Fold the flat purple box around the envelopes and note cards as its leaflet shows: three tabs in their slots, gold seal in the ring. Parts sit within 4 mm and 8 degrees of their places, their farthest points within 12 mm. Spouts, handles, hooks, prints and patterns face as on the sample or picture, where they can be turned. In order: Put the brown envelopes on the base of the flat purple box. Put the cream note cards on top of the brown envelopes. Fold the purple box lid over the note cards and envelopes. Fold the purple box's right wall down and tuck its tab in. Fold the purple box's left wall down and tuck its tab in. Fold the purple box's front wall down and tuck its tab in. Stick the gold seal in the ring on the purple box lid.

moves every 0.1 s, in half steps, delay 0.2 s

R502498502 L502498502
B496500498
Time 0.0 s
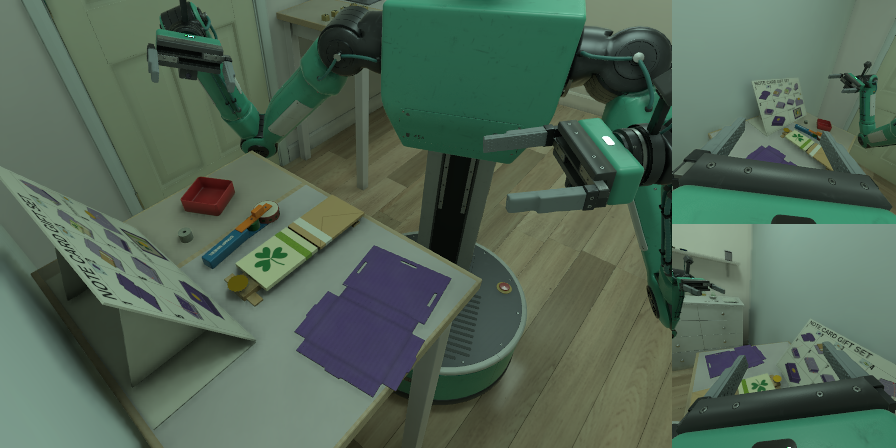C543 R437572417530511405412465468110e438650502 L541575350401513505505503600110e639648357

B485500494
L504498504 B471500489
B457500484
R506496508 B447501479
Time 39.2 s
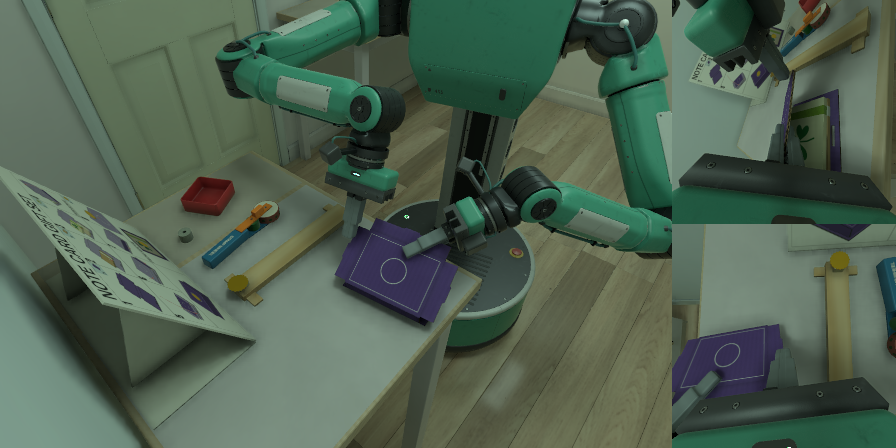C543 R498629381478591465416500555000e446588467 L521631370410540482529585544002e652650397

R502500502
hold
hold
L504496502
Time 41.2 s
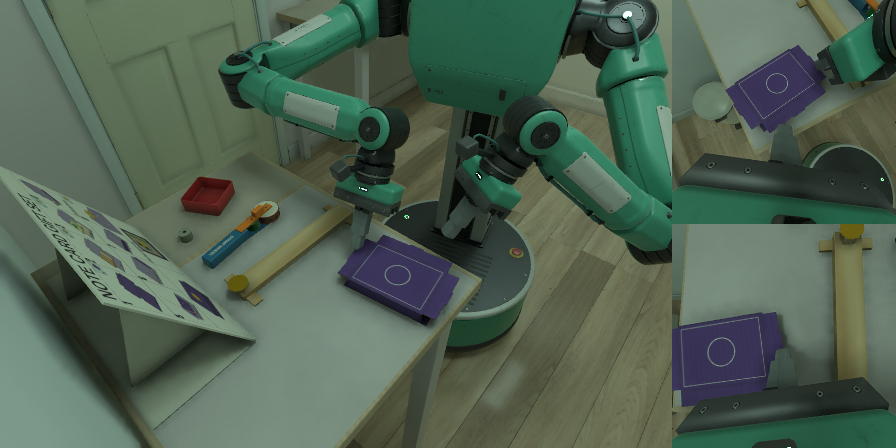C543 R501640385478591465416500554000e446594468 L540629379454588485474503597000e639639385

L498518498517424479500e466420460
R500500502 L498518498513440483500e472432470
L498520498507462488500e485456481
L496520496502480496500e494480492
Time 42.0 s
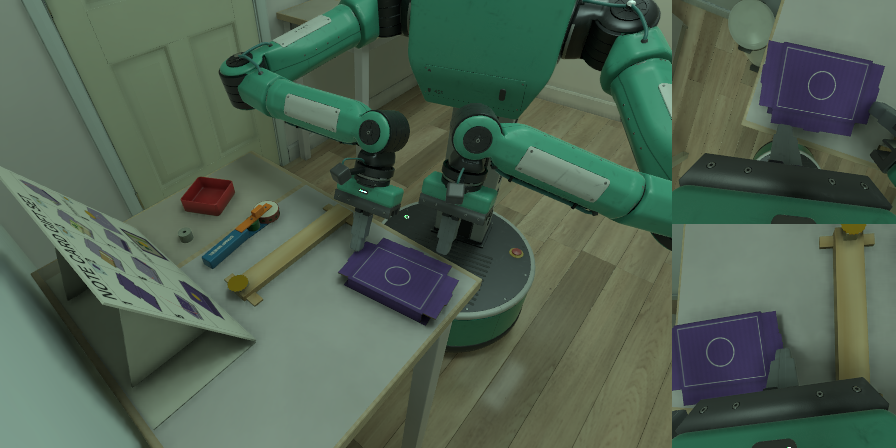C543 R501641385478591465416500554000e446595468 L539638377487597480417500555000e632614371

hold
L502514502502502500500e510492497
L504530500e516486495
L504536500e514496499
L502532502500502500500
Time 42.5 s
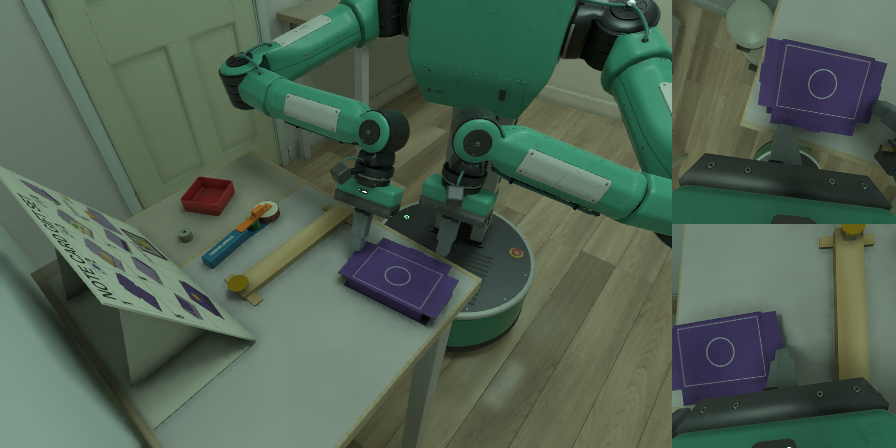C543 R501641385478591465416500554000e446595468 L540640377487597481417499556000e633613371

L498528498
L498520496
L500510498
L502498502
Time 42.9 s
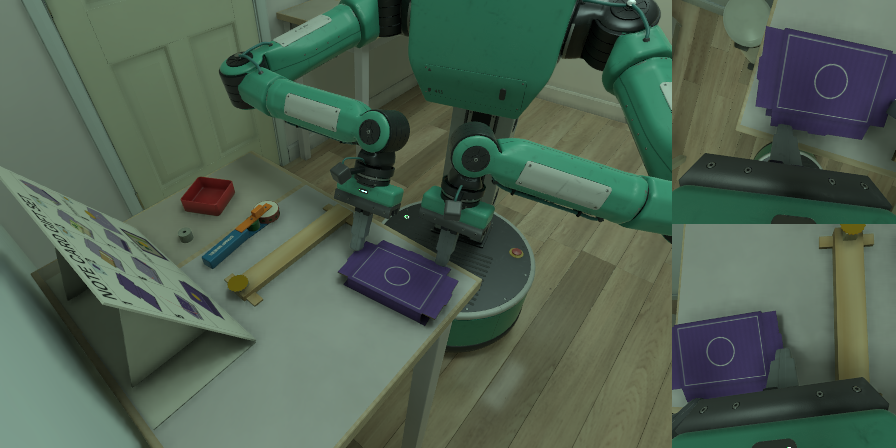C543 R501641385478591465416500554000e446594468 L540645377486597481418499557000e635613371

L504476502
L504458494500500500500
L508458468492500506500
L509472440483500511500
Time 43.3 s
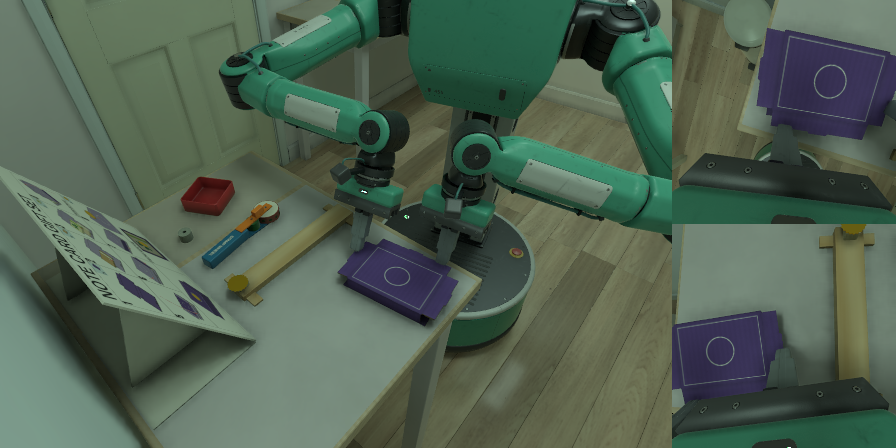C543 R501641385478591465416500554000e446595468 L540643377486597482418499557000e635613371

L512486427481500515500
L510496426481500513500
L503506448487500509500
L496514472494500504500
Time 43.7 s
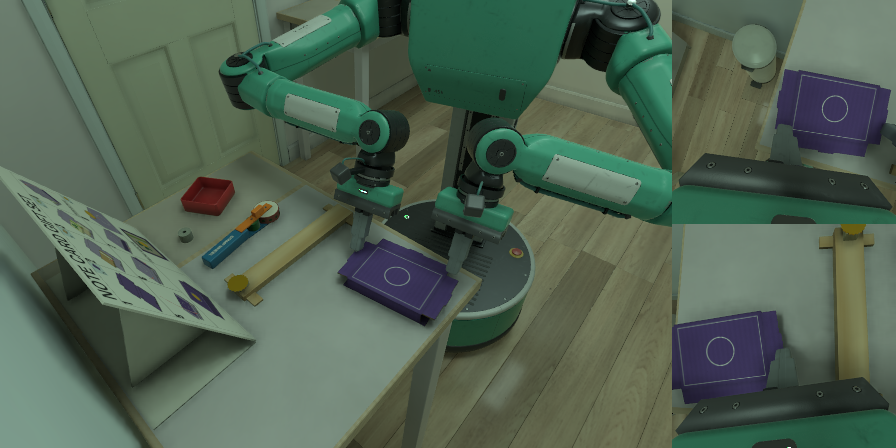C543 R501641385478591465416500554000e446595468 L542638364479593471418499557000e641609370

L495510490
hold
L500498502
hold
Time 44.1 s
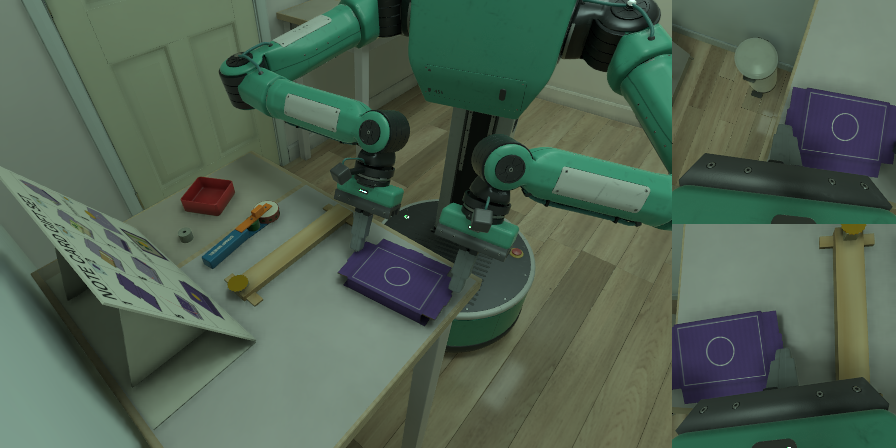C543 R501641385478591465416500554000e446594468 L541640358476592467418499557000e644610370

hold
R500500502500502500500 L500504502
L500508502498500502500
R500500502500502500500 L500510500
L500510500
R502506502 L500512502
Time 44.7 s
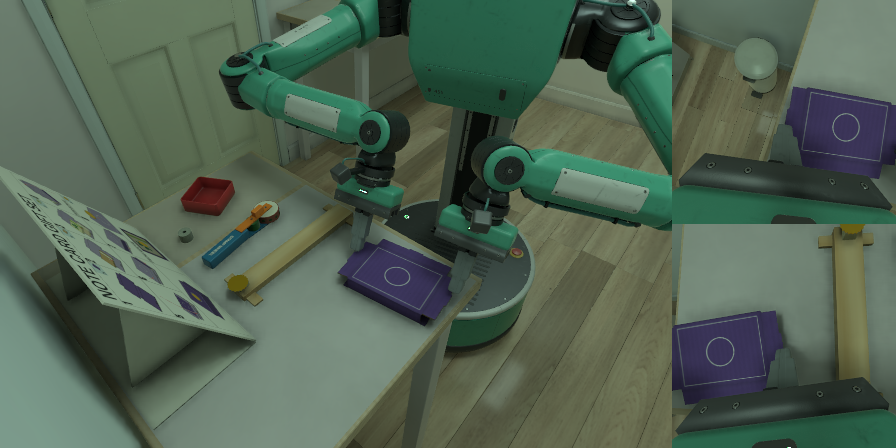C543 R501641385478591465416500555000e446595468 L541641358476591467418499557000e644611370

R502512502 L498514502
R504514500 L496514504
R506514498 L494512506
R510512497 L492510508
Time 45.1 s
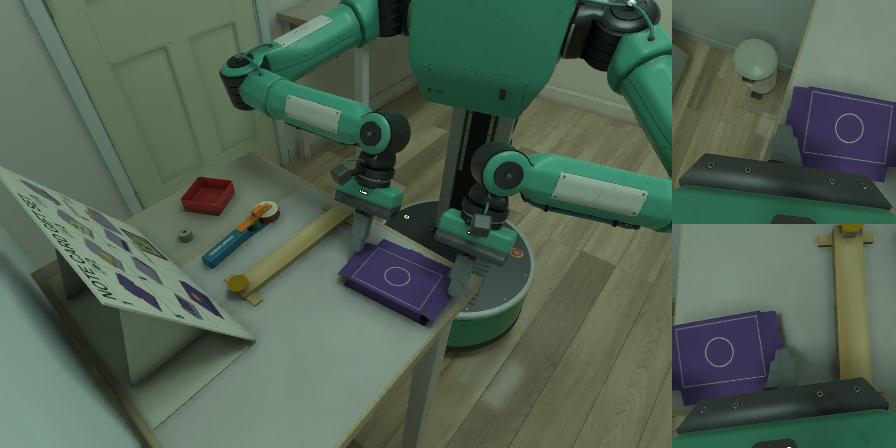C543 R501642385477591465417500556000e446595468 L541643358476591466418499557000e644612371

R512506497 L491506510
R512500497 L491500510
R510492499 L493494512
R510488499 L493488512
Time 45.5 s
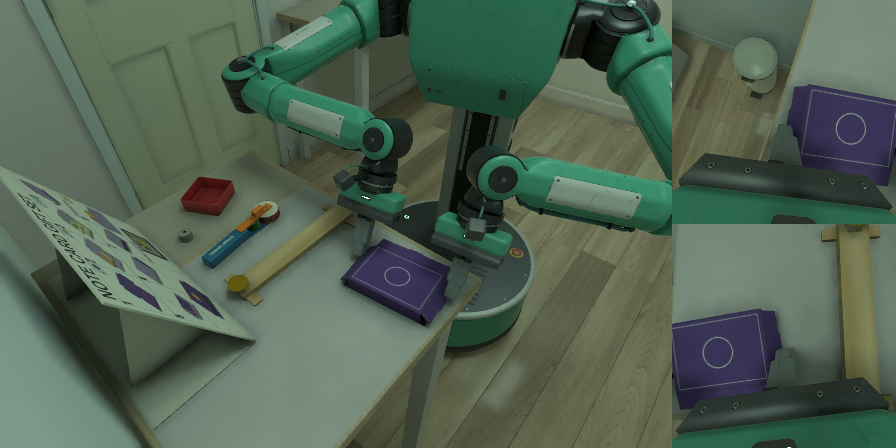C543 R502644385477591466417500556000e447596467 L540645358476591466418499557000e643613371

R510488499 L493488510500500502500
R510492499 L491492510
R510496497 L491496510
hold
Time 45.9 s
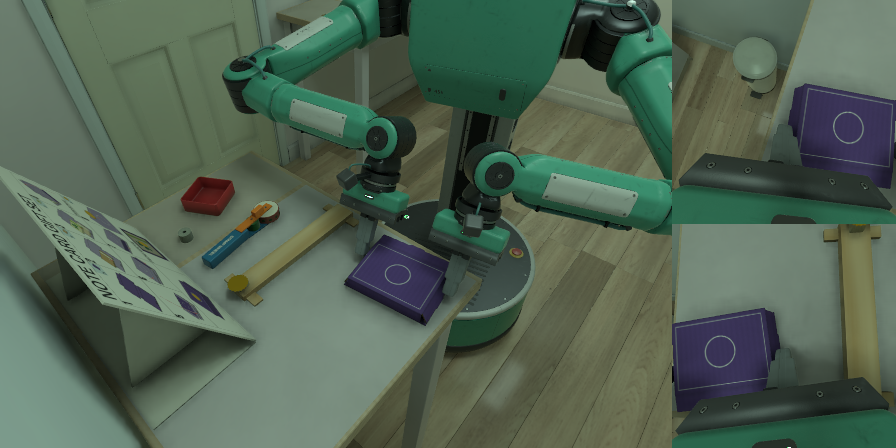C543 R503643384477591466417499556000e448596466 L540645359476591466417500556000e642612371

L496496506
R506496500
hold
hold
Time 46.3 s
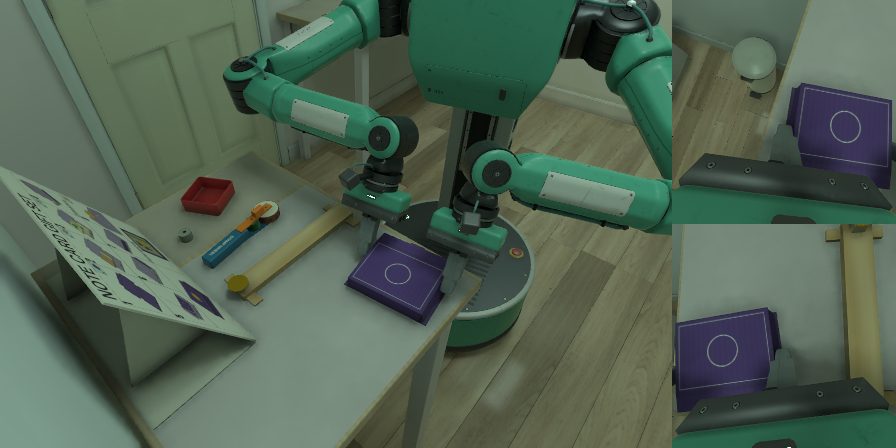C543 R504643384477591466417500556000e449596465 L539644360476591466417500556000e641613371

hold
R506498498 L496498506500500500500
R508496498 L494496508
R508496496 L494496508
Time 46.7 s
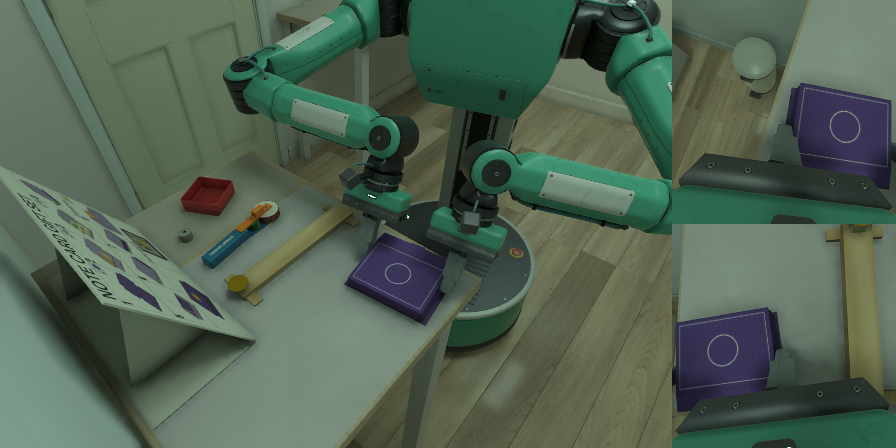C543 R504643384477591466417500556000e449596465 L539644360476591466417499556000e641612371

R510496497 L494496508
R510498499 L494500508
R508502498 L494502508
R508502498 L494504508
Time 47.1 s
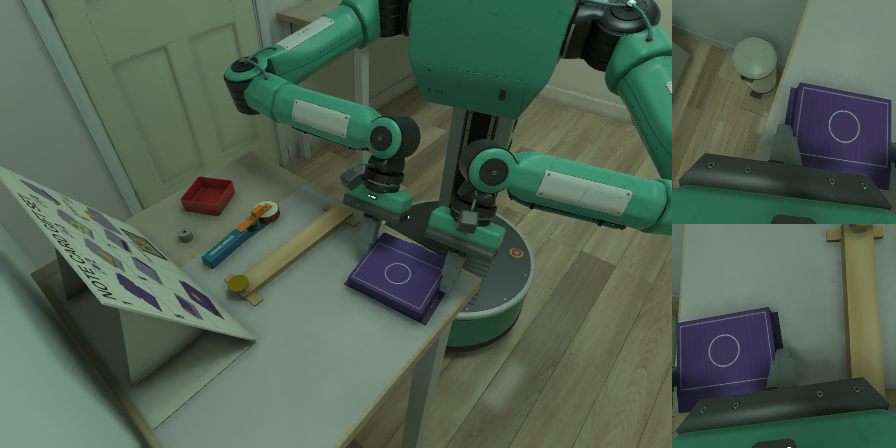C543 R505643383476591466417499556000e449596465 L538644361477591466417500556000e640612371

R508504498 L494504508
L494504508
hold
R508500498
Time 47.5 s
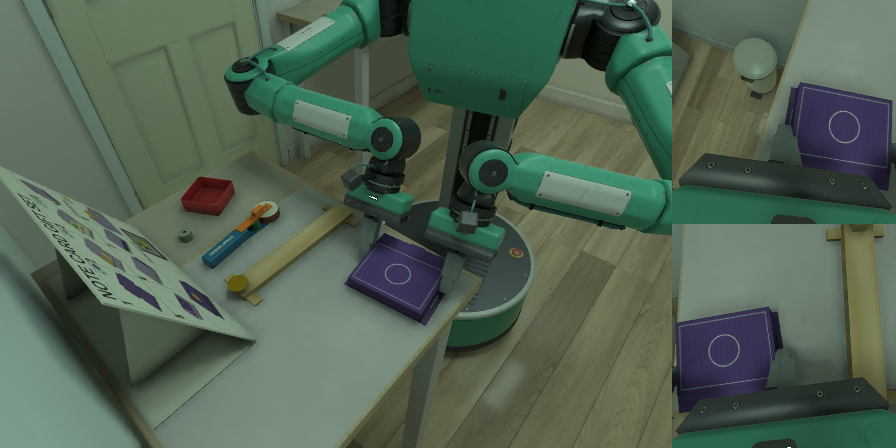C543 R505643384476591466417499556000e449596465 L538644361477591465417500556000e641613371

hold
R506500498
R502500502500500498500 L498500502
R496498506 L504500498
R492484508 L508492494
R492468506498498498500 L508480494
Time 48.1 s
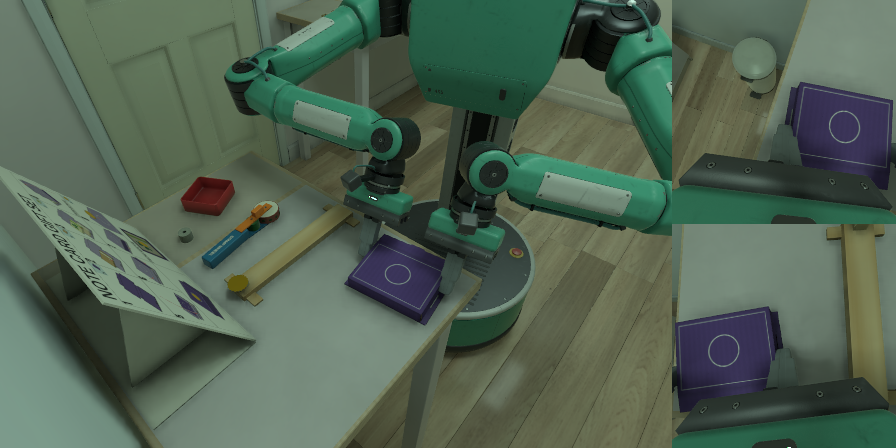C543 R504644384476591466417499556000e449596465 L538645360476591466417500556000e641613371

R498458496496486498500 L506462502502500500500
R503462486496470496540 L499456516502500500540
R508474468494448492540e483486519 L490466540504500496500
R514488457493428486540 L483484559508500494500
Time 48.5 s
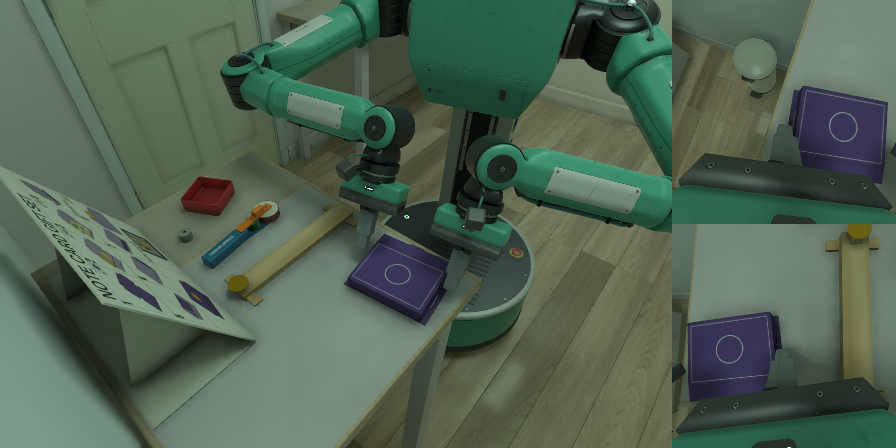C543 R503639384479591464415501553000e447594467 L540641360476591466417499556000e642611370

R517494453491414483527 L480496569510500493500
R520496455489410483500 L480500571508500492500
R520494457489410485500 L482498571508502494500
R520494459489412485500 L482500567510502495500e460488498
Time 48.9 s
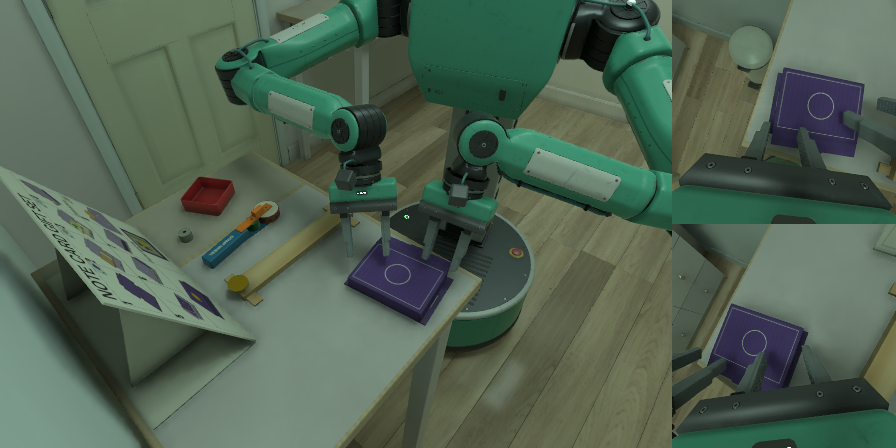C543 R507635374511589456401512499052e444593471 L536637372480594472417499556040e635610370

R520492461489414485500 L485504557513500491500e464470492
R518494465491420485500 L488508545515500489500e468468492
R513500475493436488500 L495512526517500489500e480478495
R511504481492450492500 L499514510517500491500e488484497
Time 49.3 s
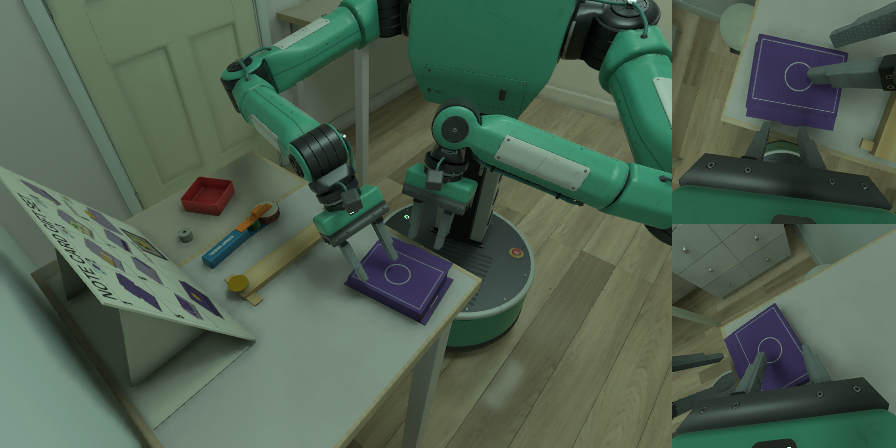C543 R510634367542584466418519446052e447598469 L533638384484596478418499557040e626608369

R507512490494472496500 L502508502510500495500
R504518498498488498500
R502514502
hold
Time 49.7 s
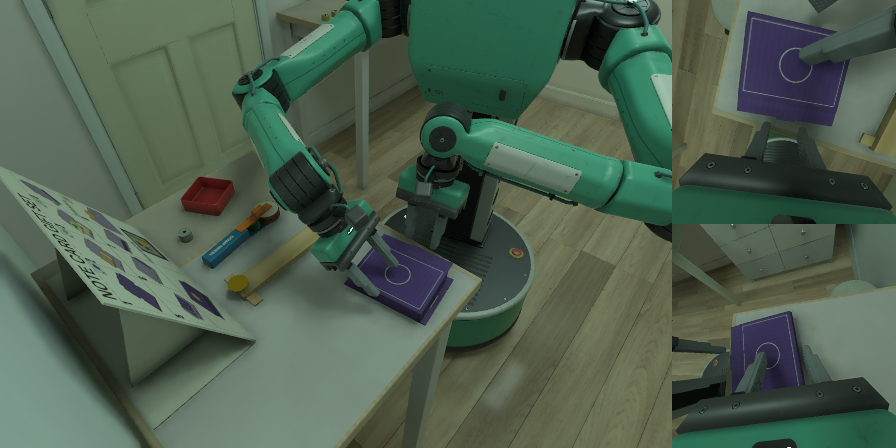C543 R512635362558579480444521420052e453601461 L532640387491599488418499557040e623604368

L502498502
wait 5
L500500500
hold
hold
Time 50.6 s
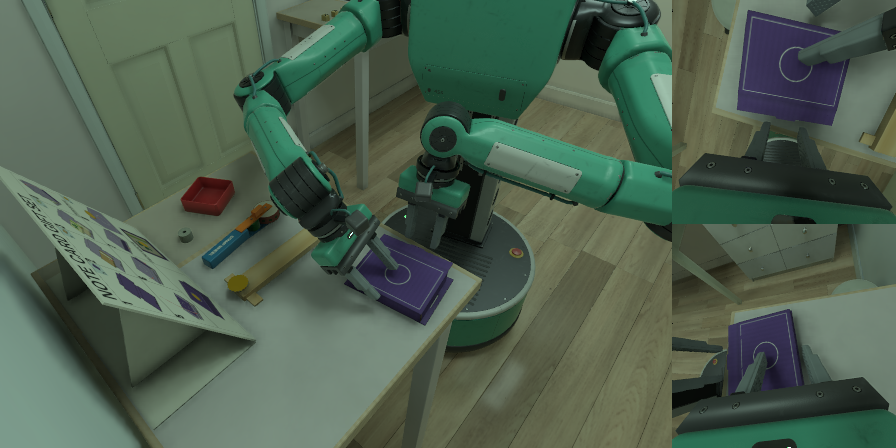C543 R512637362558579481445521419052e454602461 L532640387491599488418499557040e623605368

hold
R500504504 L500502498500500498500
R500510506500502502500 L500508496
R502508508 L498510498
R505502510 L498506498
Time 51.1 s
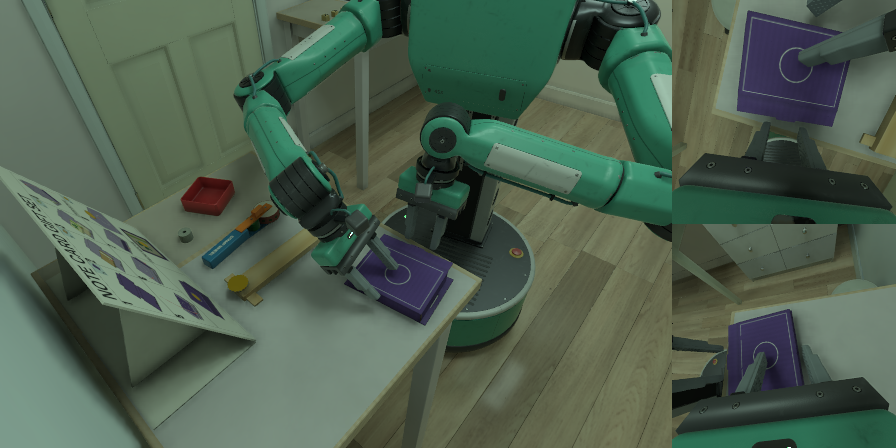C543 R512638362558579481445521419052e454602461 L532641386491599489418499557040e623605369

R506500508 L494502494
L493500488
L491500485
L491500485
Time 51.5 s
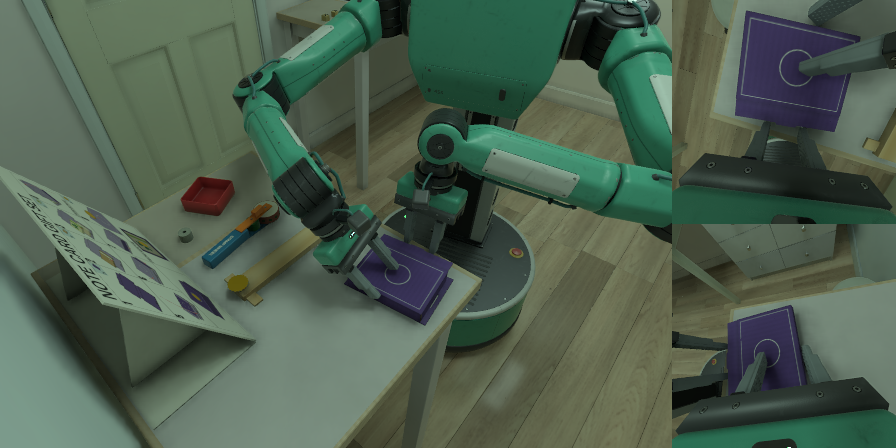C543 R513639363558579481444521420052e453603463 L531642385491599489418499557040e623605369

L491506487
L493510488
L493512488500498498500
L493514488502498496500
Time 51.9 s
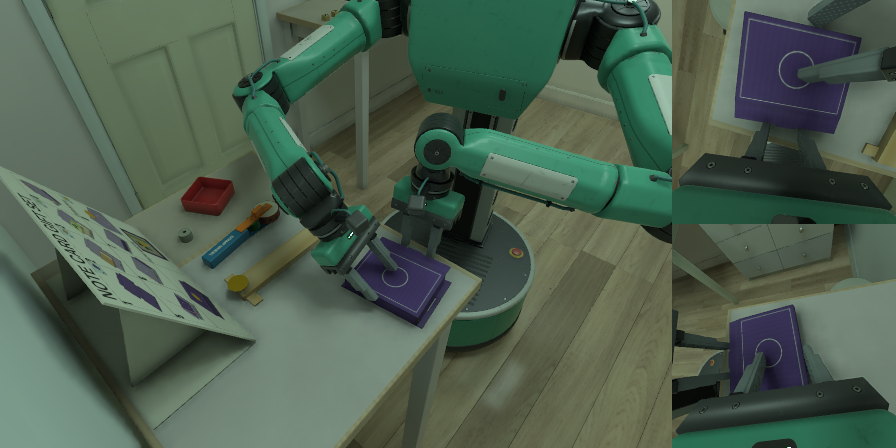C543 R512639362557580479443519420055e453603463 L529643383492599490418499558040e622605369

R511502511502498496507 L491512485504498496500
L491510485506498496500
L491506483506498494500
L491500483504498496500
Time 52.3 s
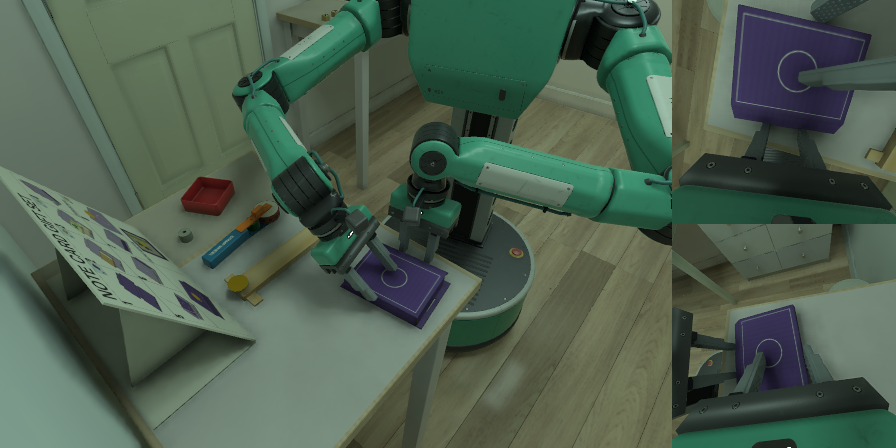C543 R512639362556580478443518420056e453603463 L529646382494600494418499558040e621606369

R510500509504498498500 L491498485502498498500
L489498485500498500500
R510502507
hold
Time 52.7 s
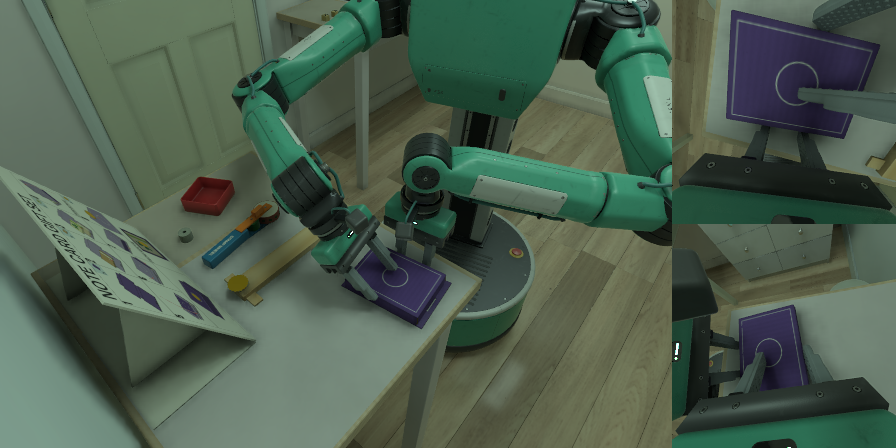C543 R512639363557579478443519420055e453603463 L527648380499600499418499558040e618606370

hold
R510502509
hold
R510504509500498500500
R510508509496498504500
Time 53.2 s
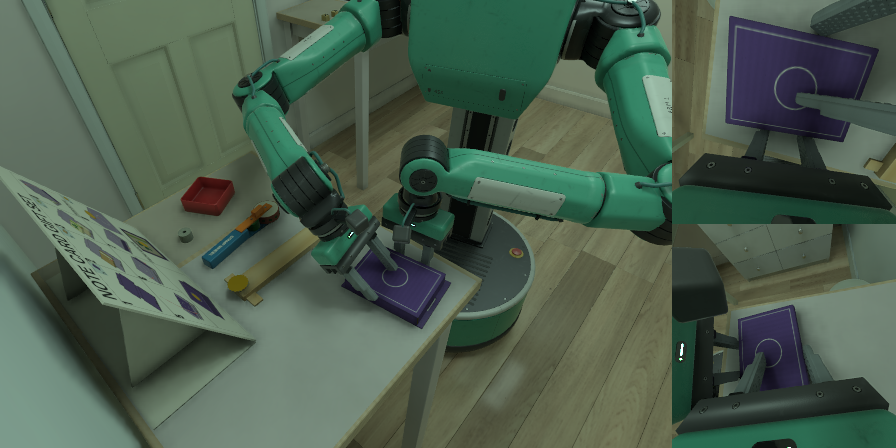C543 R512639362557579478443519420055e453603463 L527648379499600500418500558040e618606370

R509512511494498506500
R511514511494496506500
R511518511494496506500
R510520509492496506500
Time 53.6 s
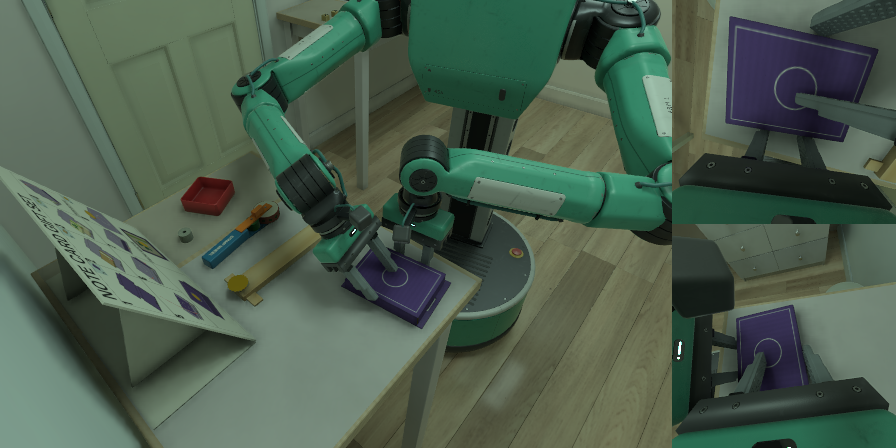C543 R512639363554580475442513419055e452603464 L527648379499600500418500558040e618606370

R510518509 L498500496
hold
L500500498
L502500500
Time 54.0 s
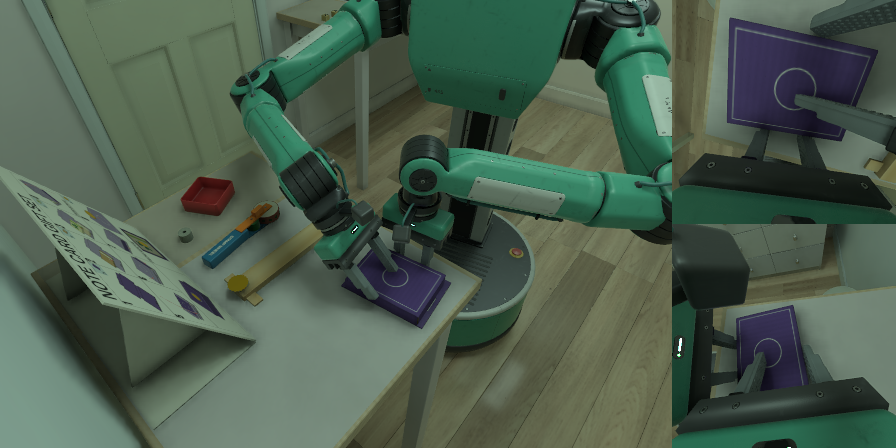C543 R512640363553580471442509419055e451604465 L527648379499600499418500558040e618606370

L502500502
L504500502
R508518506500498504500 L504500502
L504500504
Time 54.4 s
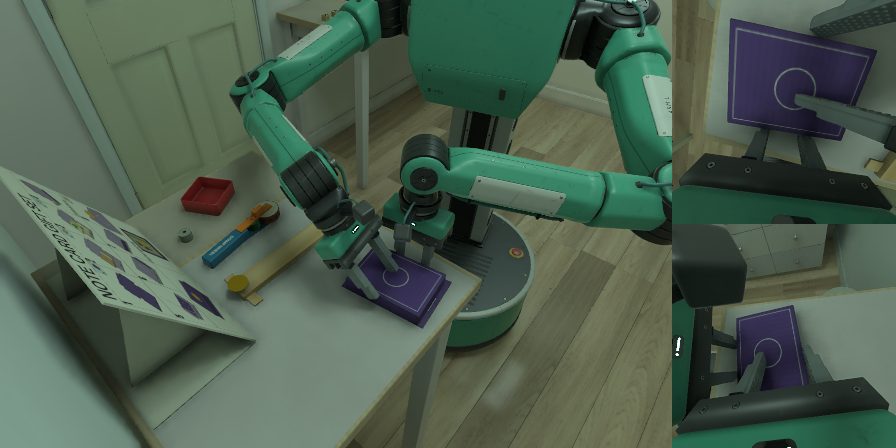C543 R512640363553580471443509418055e451604466 L527648380499600499418500557040e618606370

hold
R504518504 L502500502
hold
hold
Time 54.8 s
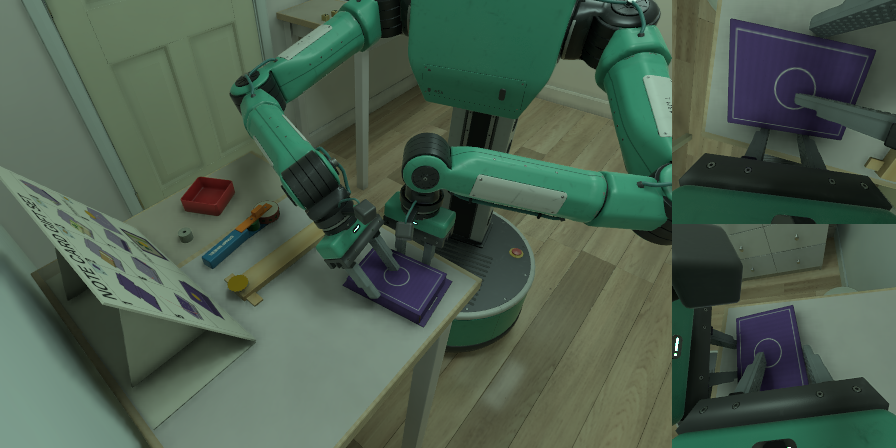C543 R513640363553580472443509418055e451604466 L527648380498600498418500557040e619606370

R502508502502500502500 L508496508
R502498500504500502500 L513486517
R500480498504500500500 L517462521496500504500
R496460496 L521440517490502507500
R486444495502506500500 L538434492487506509500
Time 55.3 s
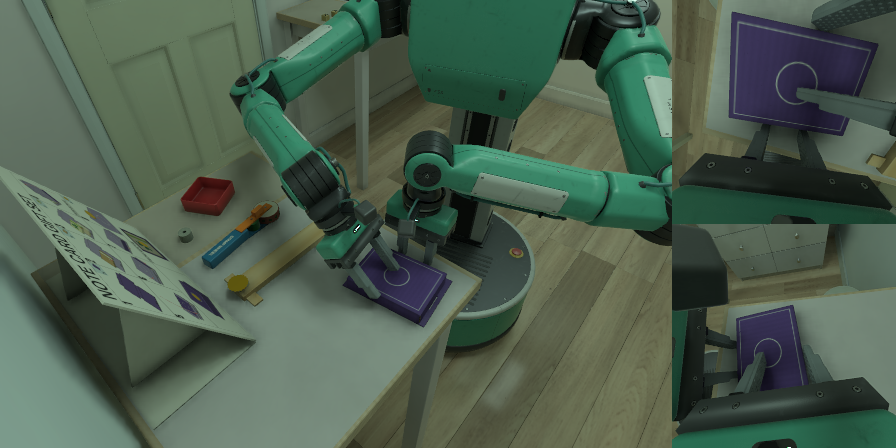C543 R513640363553580473443510418054e451603465 L529647382498600498418500557040e620606370

R474446493502518502500 L554440461485512511540
R448464495500540504500 L568450434485516513540
R424482500500560506500 L574456420485520513540
R410492505500570506500 L577458414485520513540
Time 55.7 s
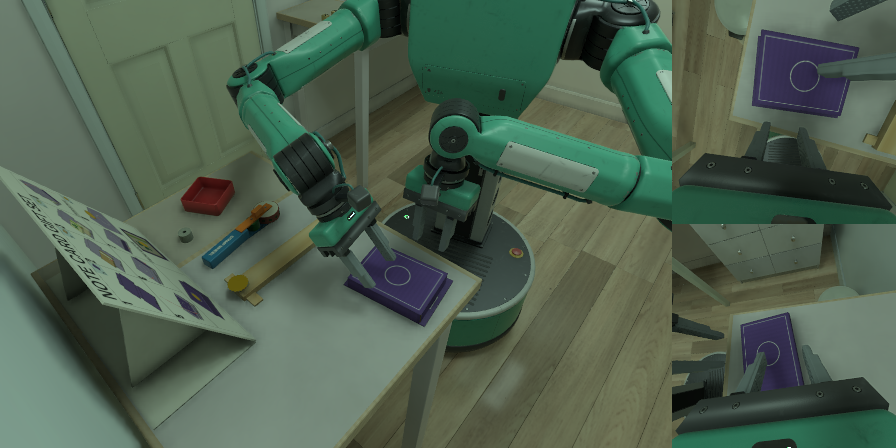C543 R511631362552581472441511420052e450598464 L534636381493599491420499560040e628601367

R407492507500574506500 L577460416485520513500
R407492509502574506500 L570464422487518511500
R405492511502576506500 L562466431489516511500
R405494511502576504500 L543476452494512508500
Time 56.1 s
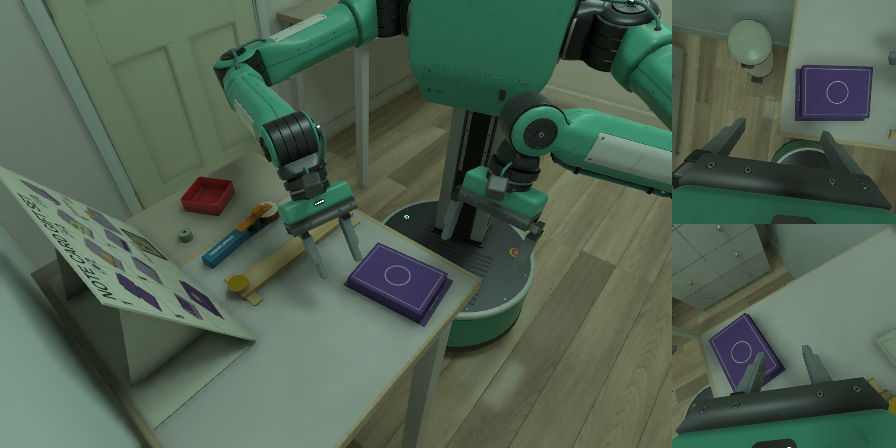C543 R495628362533583454412508452052e442593474 L550627365481597482429499570109e652596368

R405494513504576504500 L528484471496508506500
R405494515504574504500 L513492487
R407494517504574504500
R413498517506570504500
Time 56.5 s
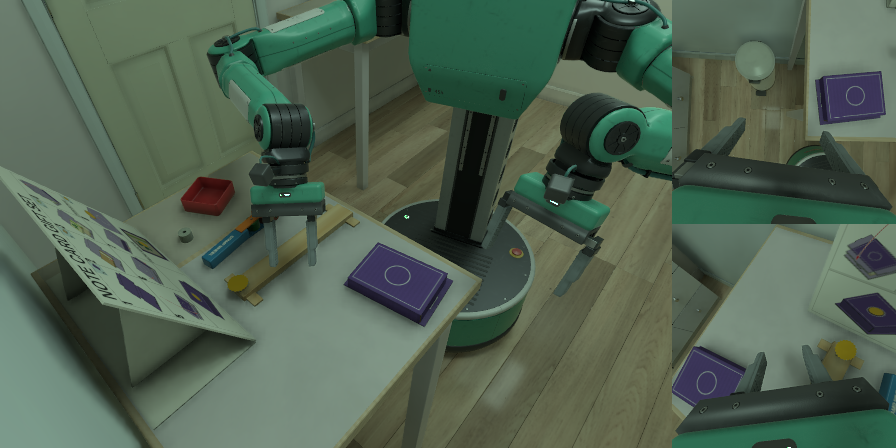C543 R472627364497585447401505512052e438589479 L562621351471593479437499578109e666594371

R421504514506562504500
R442522507504544502500
R462536500502526502500
R478538497500512502500
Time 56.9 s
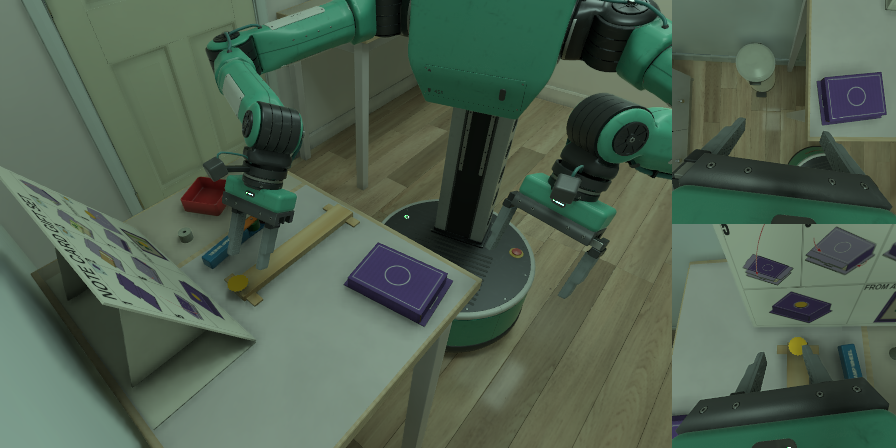C543 R453627366470586458419501559052e439587477 L562620351471593478438499578109e667594371

R488530495
R496516498 L500498502
R500504500
hold
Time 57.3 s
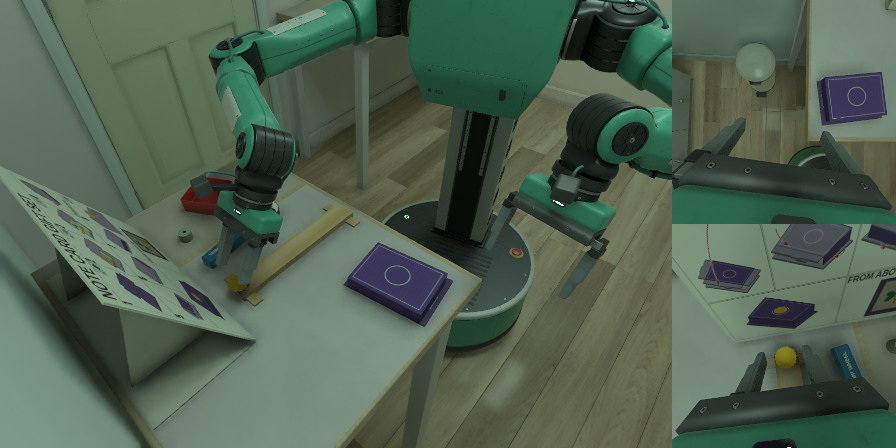C543 R448634365465586463427500568052e441590475 L562620351471593478438499578109e667594371

hold
hold
R502512502
R502524500
R500528500
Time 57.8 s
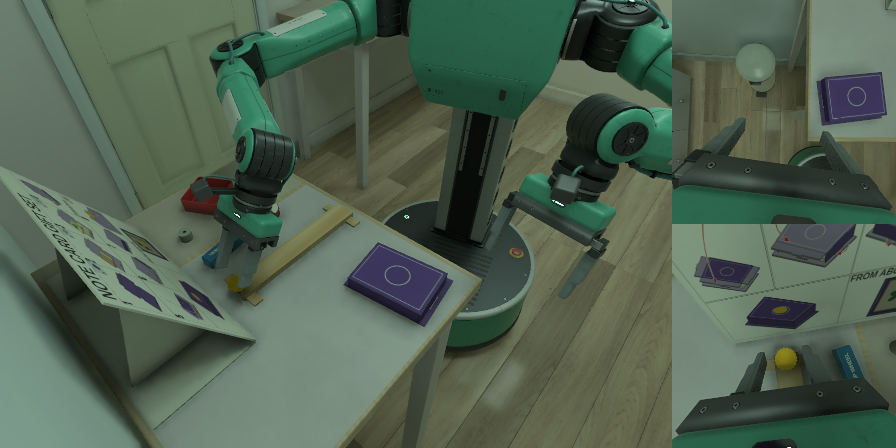C543 R447635365465586463427500568052e441590475 L562620351471593478438499578109e667594371

R500522502
R500512504
hold
hold
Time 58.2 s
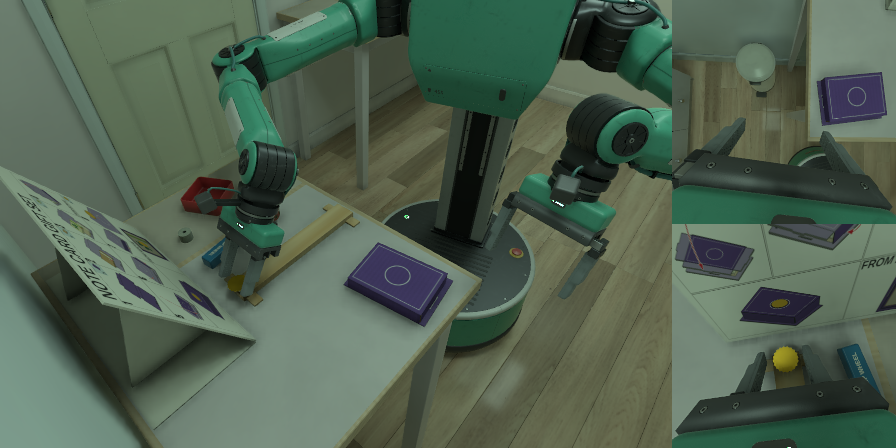C543 R448641365465586463427500568052e441593475 L562621351471593478438499578109e667594371

R500498502500500500483
hold
hold
hold
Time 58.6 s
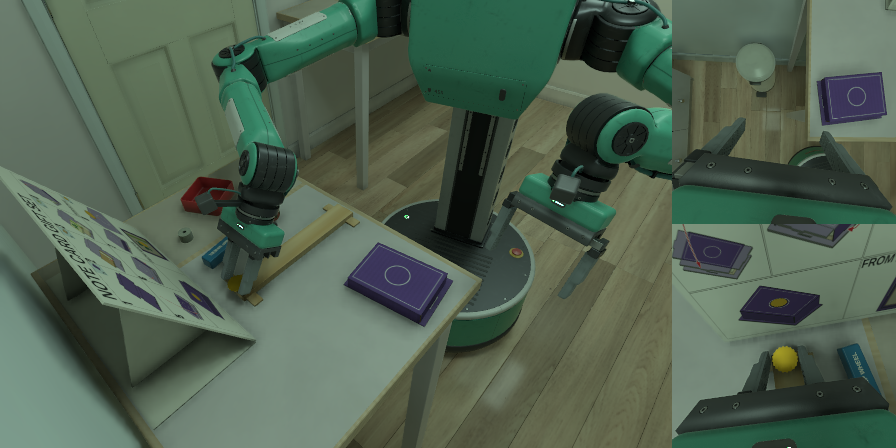C543 R447641365465586463427500568037e441593475 L562621351471593478438499578109e667594371

hold
hold
hold
hold
